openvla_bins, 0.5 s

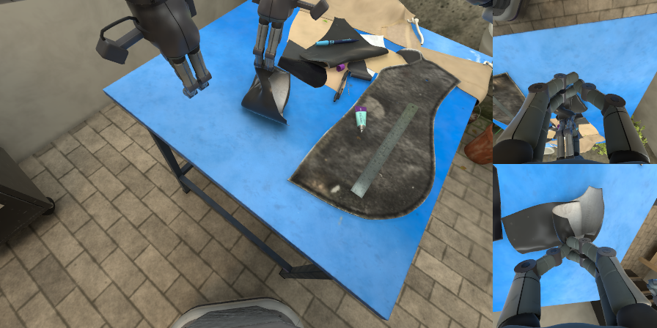R 40 -207 457, -14 64 76, -35 68 -64, 0, tips 0 -16 143, 12 -4 145, -12 -4 144. L -93 -135 367, 5 33 94, -66 -70 28, 0, tips 0 6 144, 12 -3 146, -12 -3 146. Camera 410, 5 -46 -89

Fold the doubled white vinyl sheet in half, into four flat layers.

142 114 188 108 122 132 1 128 128 128 128 128 128 128 128 128 128 128 128 128 128 128 0 128 128 128 128 128 128 128 128 128
